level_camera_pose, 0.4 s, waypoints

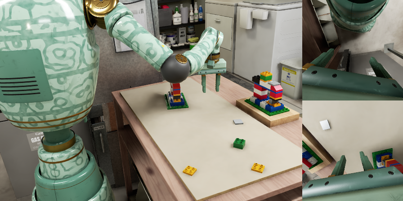R 213 452 1077, 0 100 1, -100 0 -2, 43. L -420 607 1182, 0 100 0, -100 0 7, 110. Base. Camera 1321, -3 41 91, 100 8 0
R553613519500600501400500498043 L395652545500600500400500507110 B500500500

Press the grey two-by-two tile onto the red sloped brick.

R575628491501600500400501499043
